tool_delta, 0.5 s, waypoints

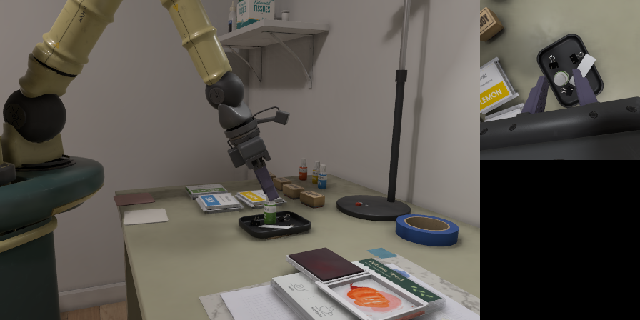R 63 208 776, 41 91 6, 14 0 -99, 40. Camera 285, 0 18 98, 100 -1 0

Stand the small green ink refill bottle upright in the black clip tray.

R515500416
